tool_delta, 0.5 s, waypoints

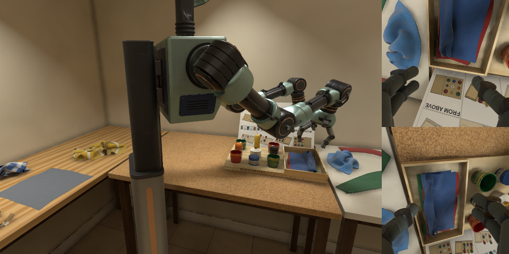R 516 339 907, -18 96 22, -91 -24 32, 79, tips 0 -49 146, 12 48 147, -12 47 147. L 574 340 1106, 27 96 3, -91 24 34, 78, tips 0 48 146, 12 -47 147, -12 -47 147. Base. Camera 510, -1 28 96, 100 2 0

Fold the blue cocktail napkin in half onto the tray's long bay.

R513489478507494497547t500472499i500526499m500526500 L479507484508494501548t500528499i500473499m500473499 B500500500
